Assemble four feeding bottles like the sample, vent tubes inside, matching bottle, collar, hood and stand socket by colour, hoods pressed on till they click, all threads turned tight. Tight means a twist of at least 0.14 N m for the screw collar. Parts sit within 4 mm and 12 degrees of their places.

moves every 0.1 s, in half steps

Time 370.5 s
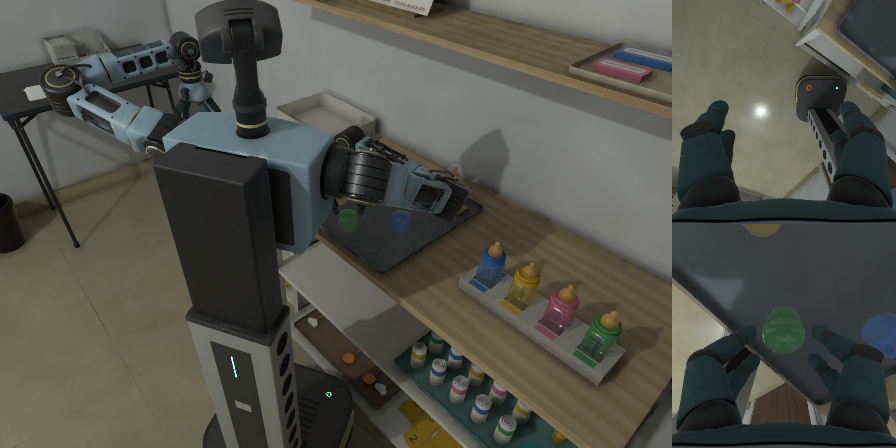C539 R508705528500600500600500502056t519464631i519536631m481536631r481464631e564660477 L401652559500600500593500464111t519566631i519434631m481434631r481566631e341607512

R500552500
R501546498
R501532498
hold
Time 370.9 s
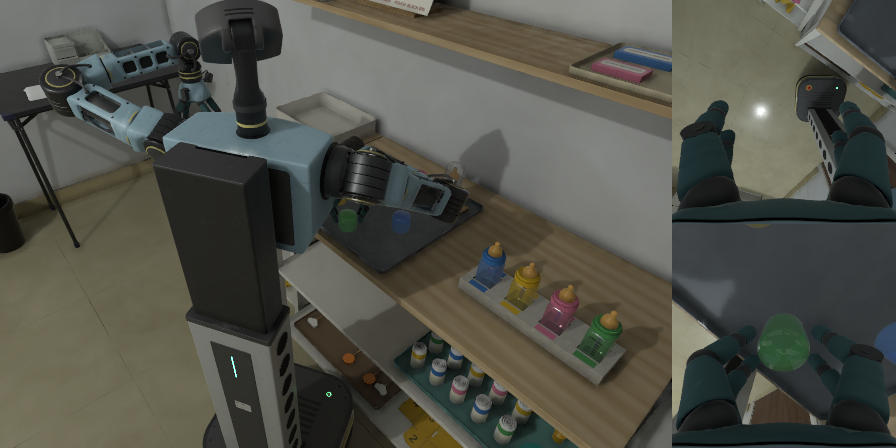C539 R508712528500600500600500502056t519464631i519536631m481536631r481464631e564662476 L401652559500600500593500464111t519566631i519434631m481434631r481566631e341607512

hold
hold
Rt500505500i500495500m500495500r500505500
hold
Rt500505500i500495500m500495500r500505500
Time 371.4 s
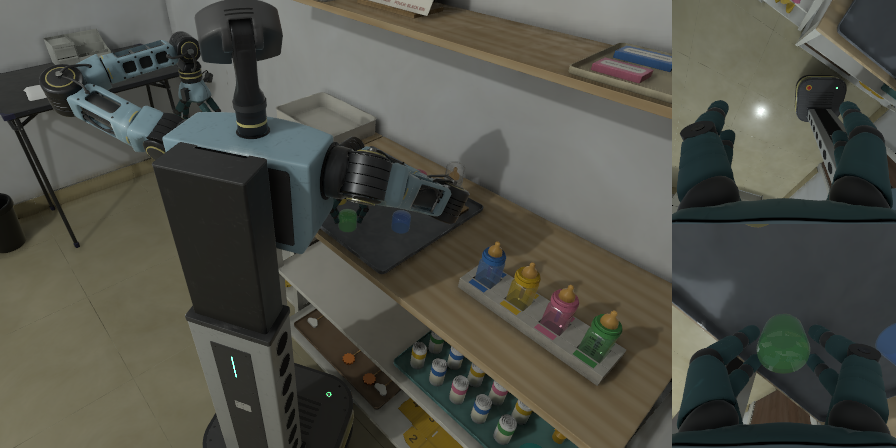C539 R508712528500600500600500502049t519468631i519533631m481533631r481467631e564662476 L401652559500600500593500464111t519566631i519434631m481434631r481566631e341607512

Rt500505500i500495500m500495500r500505500
Rt500505500i500495500m500495500r500505500
Rt500505500i500495500m500495500r500505500
Rt500501500i500498500m500498500r500501500
Rt500510498i500483496m500483496r500516496
Rt500520493i500469488m500468488r500531489
Rt500527490i500460482m500460481r500540482
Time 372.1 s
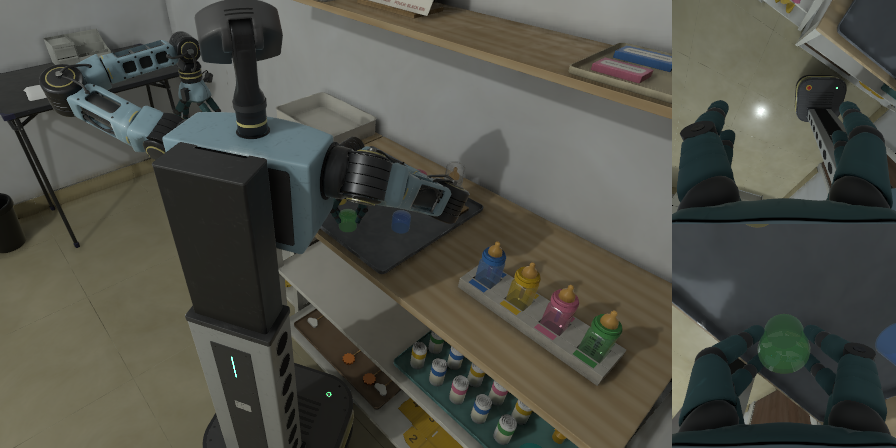C539 R508712528500600500600500502038t519473631i519527631m481528631r481472631e564662476 L401652559500600500593500464111t519566631i519434631m481434631r481566631e341607512

Ri500462482
Rt500524491
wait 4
R503500499
hold
hold
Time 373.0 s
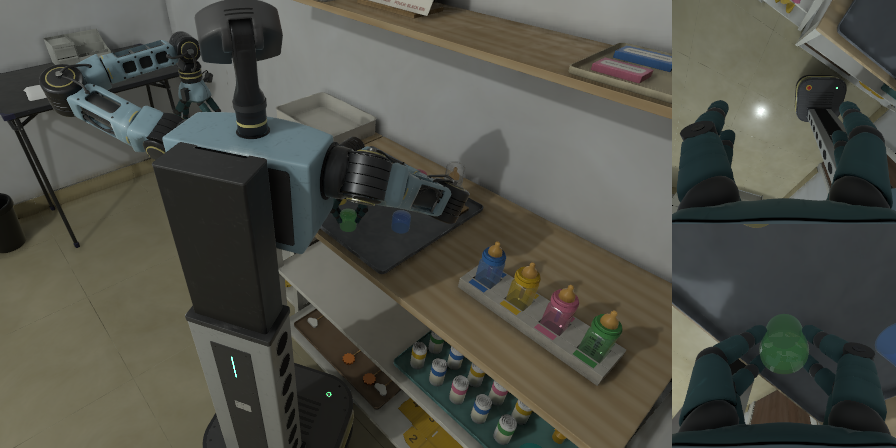C539 R508712528500600500600500502034t519475630i519526630m481526630r481474630e564662476 L401652559500600500593500464111t519566631i519434631m481434631r481566631e341607512

hold
R503478497
R511456493
R538434487
R568426480
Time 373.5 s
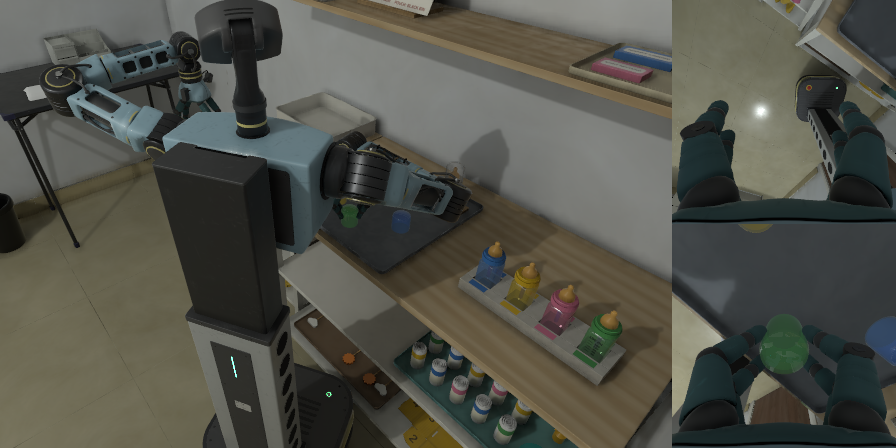C539 R510706528500600500600500502034t519475630i519526630m481526630r481474630e566660475 L401652559500600500593500464111t519566631i519434631m481434631r481566631e341607512

R598432471
R619446465
R629460460
R634470457
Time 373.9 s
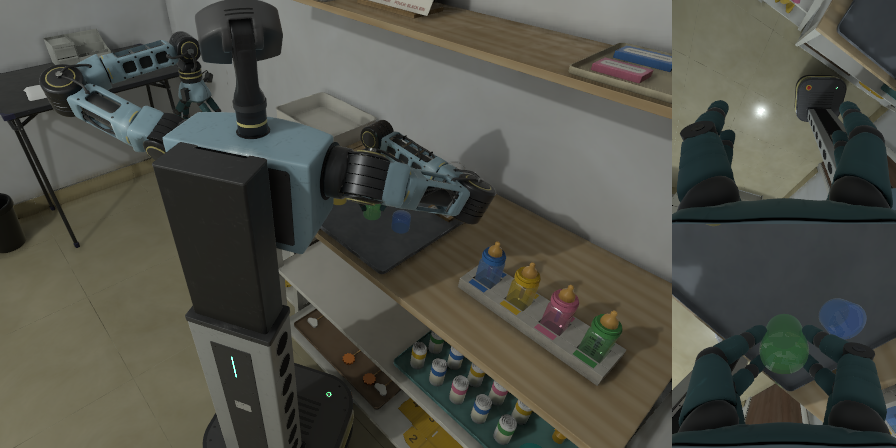C539 R529696522500600500600500502034t519475630i519526630m481526630r481474630e575651462 L401652559500600500593500464111t519566631i519434631m481434631r481566631e341607512

R632474455
R633474453
R632474450
R629474447
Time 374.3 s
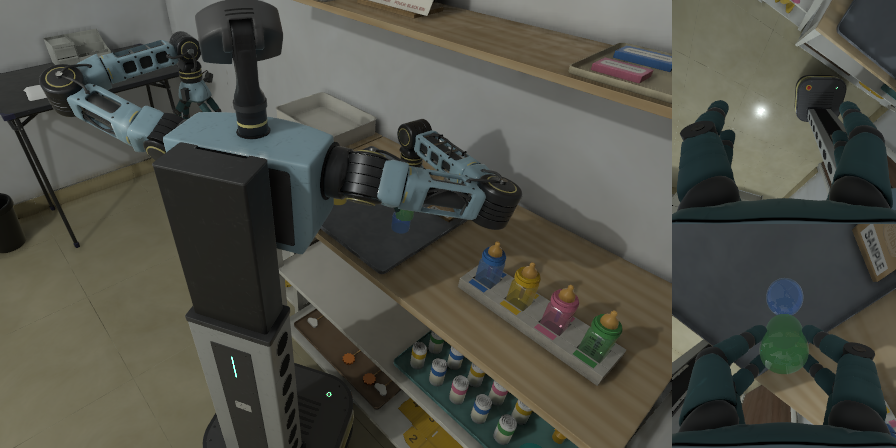C539 R551692515499600500600501502034t519475630i519526630m481526630r481474630e580639444 L401652559500600500593500464111t519566631i519434631m481434631r481566631e341607512

R626474442
R625472438
R623472433
R620472430
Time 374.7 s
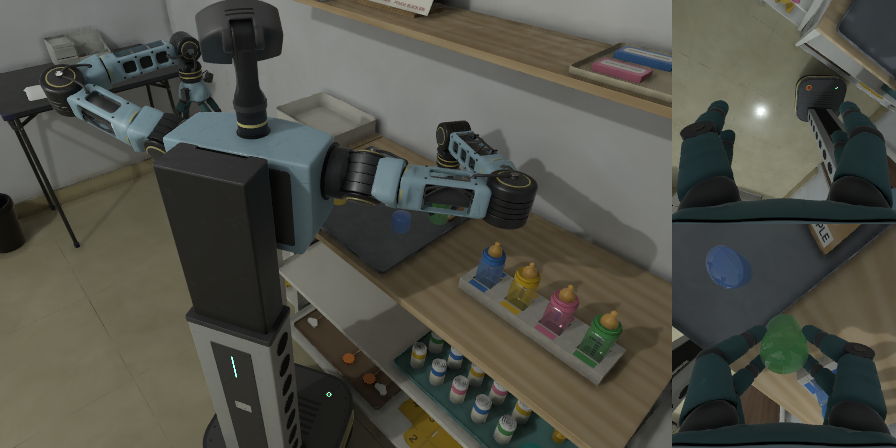C539 R573688504499600500600501502034t519475630i519526630m481526630r481474630e579626428 L401652559500600500593500464111t519566631i519434631m481434631r481566631e341607512

R615472424e475444435
R611472418
R606472413
R602474405
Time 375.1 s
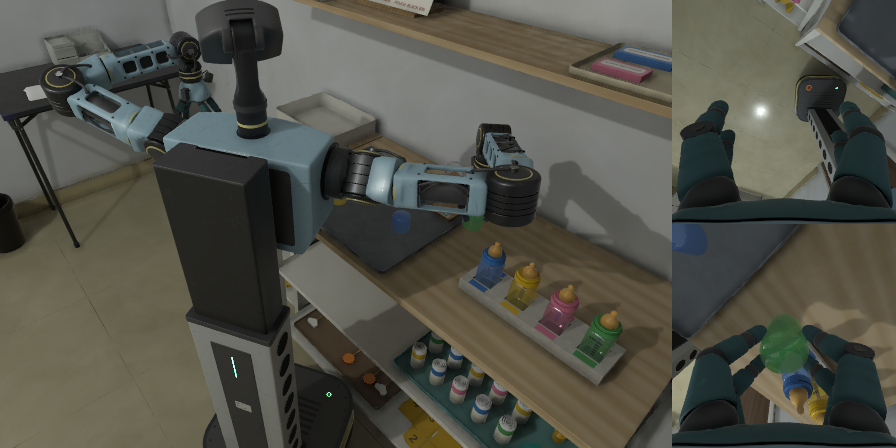C539 R593683491499600500600501502034t519475630i519526630m481526630r481474630e574617417 L401652559500600500593500464111t519566631i519434631m481434631r481566631e341607513

R597472401
R592472397
R587472394
R583474388
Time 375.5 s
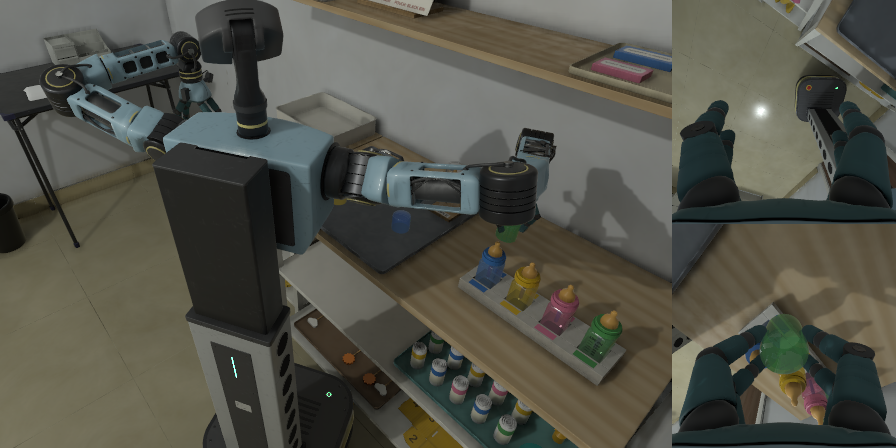C539 R609678474499600500600501502034t519475630i519526630m481526630r481474630e569610410 L401652559500600500593500464111t519566631i519434631m481434631r481566631e341607513

R578474384
R572472382
R567472379
R563474377
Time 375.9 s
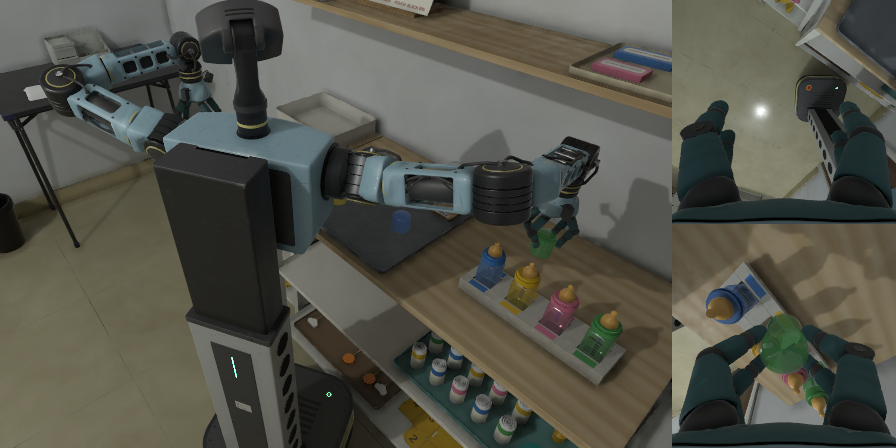C539 R622674454499600500600501502034t519475630i519526630m481526630r481474630e564607405 L401651559500600500593500464111t519566631i519434631m481434631r481566631e341607513

R562474375
R558476374
R556476373
R554478372
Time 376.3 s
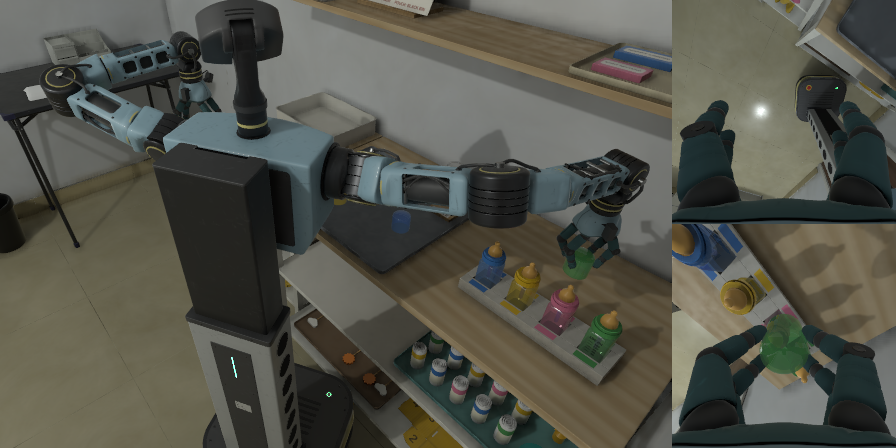C539 R633670432499600501600500502034t519475630i519526630m481526630r481474630e562607403 L401651559500600500593500464111t519566631i519434631m481434631r481566631e341607513

R552484374
R547494381
R537510407
R525522437
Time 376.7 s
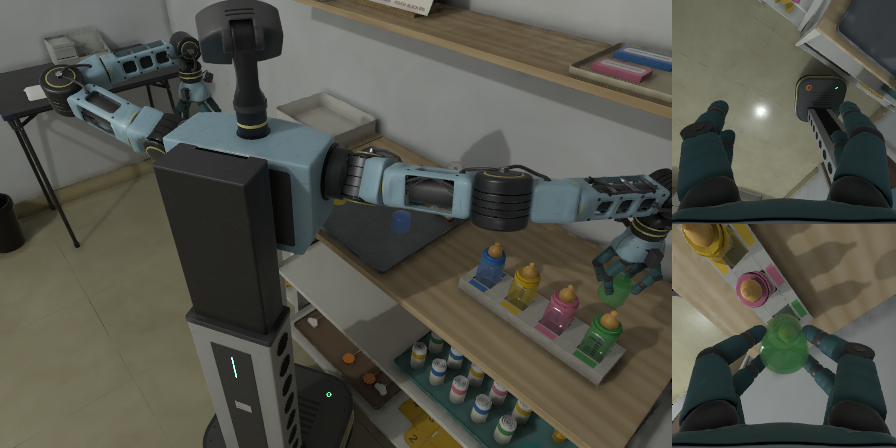C539 R641668412499600501600500502034t519475630i519526630m481526630r481474630e565610405 L401651559500600500593500464111t519566631i519434631m481434631r481566631e341607513

R512520468
hold
R499502497
hold
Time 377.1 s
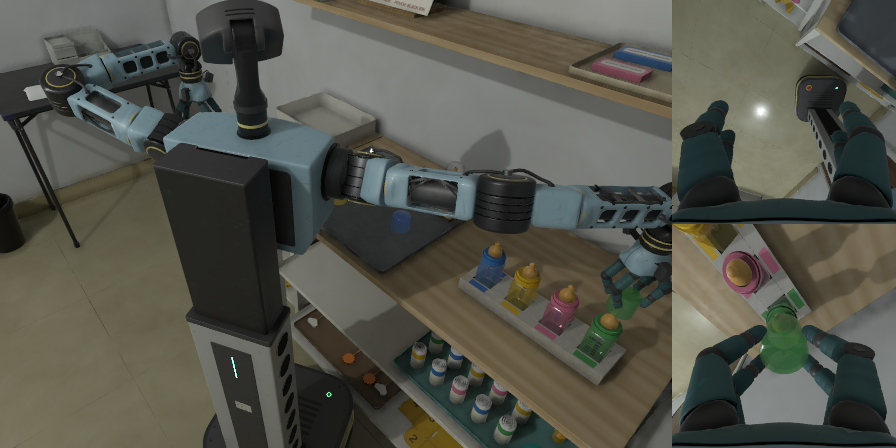C539 R643671407500600500600500502034t519475630i519526630m481526630r481474630e567612406 L401651559500600500593500464111t519566631i519434631m481434631r481566631e341607513

hold
hold
Rt499522492i501463482m501463482r501536482
R497498501
hold
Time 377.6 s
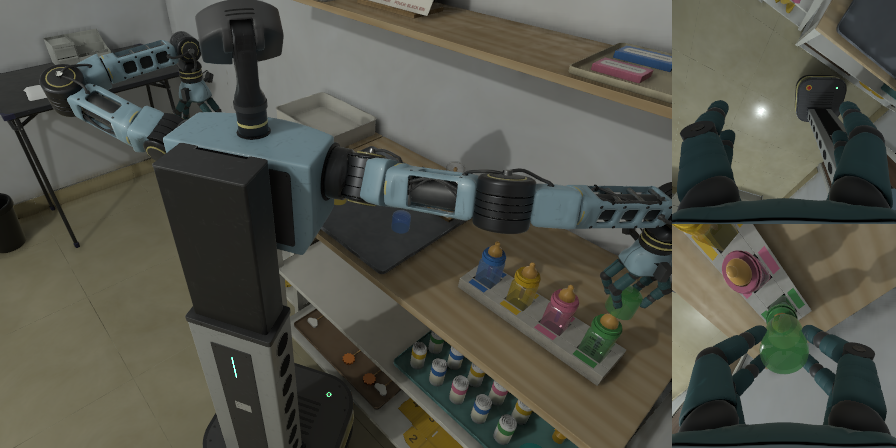C539 R643671407500600500600500502034t519475630i519526630m481526631r481474630e566612406 L401651559500600500593500464111t519566631i519434631m481434631r481566631e341607513

R495498503
hold
hold
R498498499
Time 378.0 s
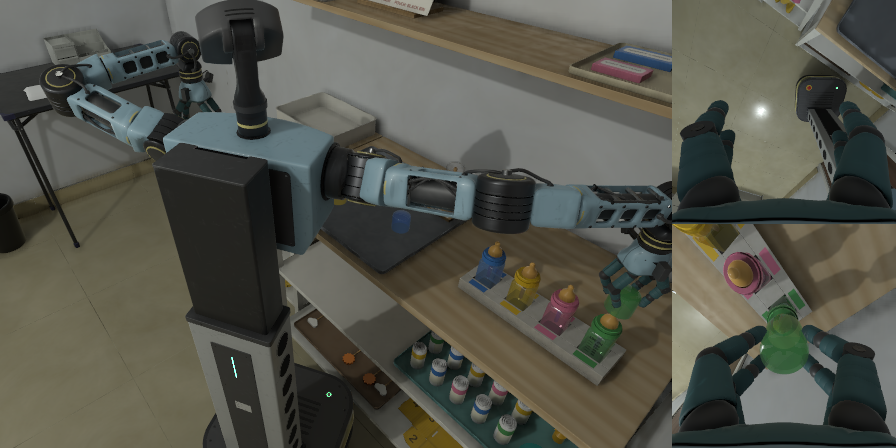C539 R642671408500600500600500502034t518475630i519526630m481526631r481474630e566612406 L401651559500600500593500464111t519566631i519434631m481434631r481566631e341607513

hold
R497506503494500500500
R493520508480500498500
R493534517467500498500
R493544521458498499500
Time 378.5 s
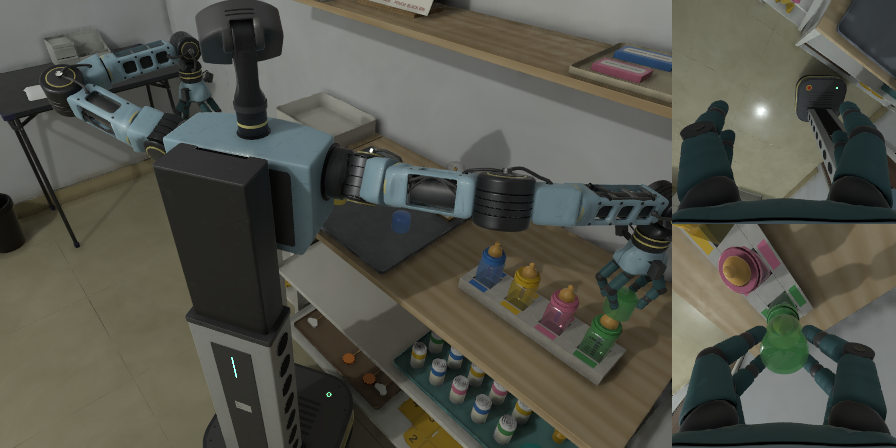C539 R642674409500600490600500502034t518475630i519526630m481526631r481474630e566611406 L401651558500600500593500464111t519566631i519434631m481434631r481566631e341607513

R495542522465500499500
R497534516475500498500
R498522508487500500500
hold
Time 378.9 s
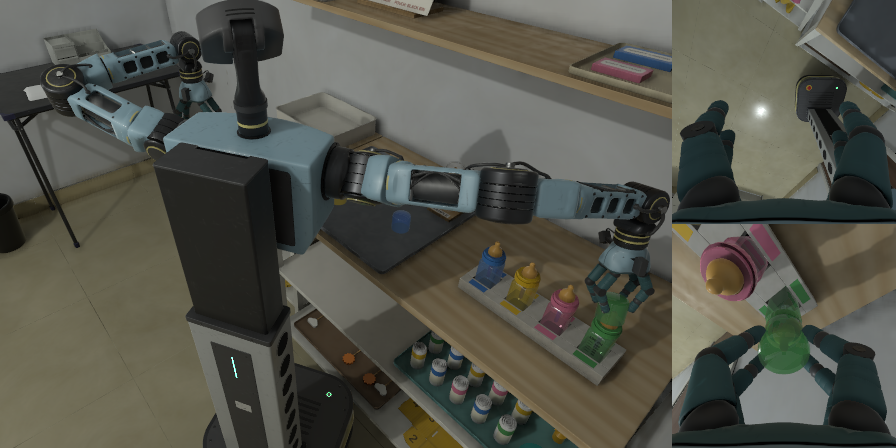C539 R642681412501596473600500502036t519474630i519526630m481526631r481473630e568611409 L401651559500600500593500464111t519566631i519434631m481434631r481566631e341607513

R499504497i501463482m501463482r501538482
R498500493
R499500489
R498498487
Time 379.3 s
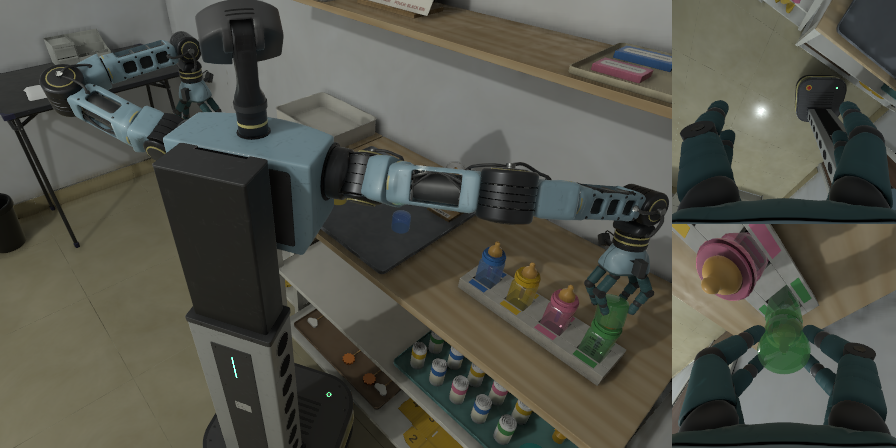C539 R642681411500596473600500502037t519474630i519527631m481527631r481472630e569611410 L401651559500600500593500464111t519566631i519434631m481434631r481566631e341607513

R498498487
R497498489503500499500
R499500489511500499500
R498502487525500500500
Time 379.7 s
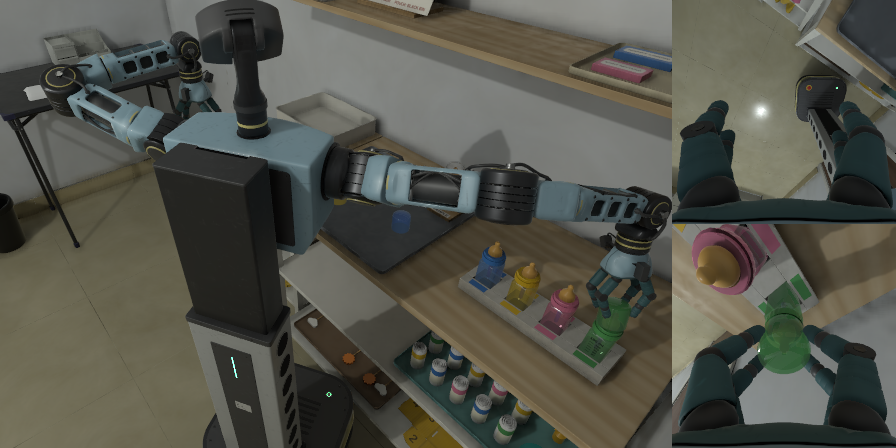C539 R642681409501597475600500502037t519474630i519527631m481527631r481472630e568611409 L401651559500600500593500464111t519566631i519434631m481434631r481566631e341607513

R499504485535500501500
R497506482538500500500
R498506487532500500500
R498506493521500500500
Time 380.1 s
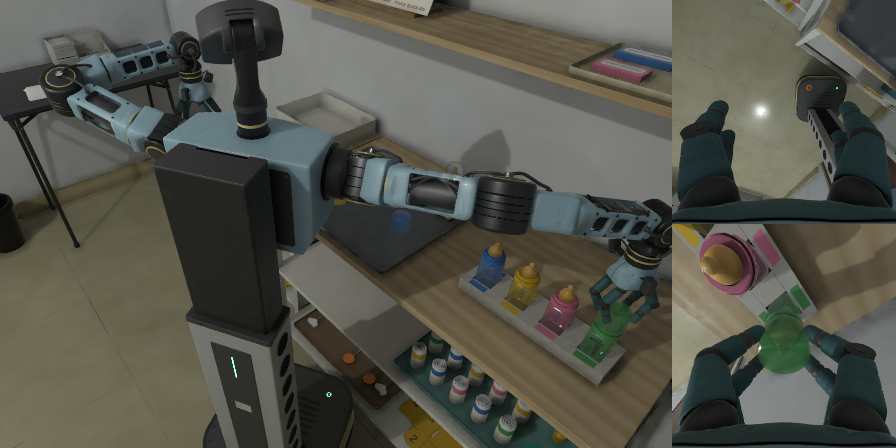C539 R642683407500600495600500502037t519474630i519527631m481527631r481472630e567613406 L401651559500600500593500464111t519566631i519434631m481434631r481566631e341607513

R498506499513500500500
R499506504
hold
hold
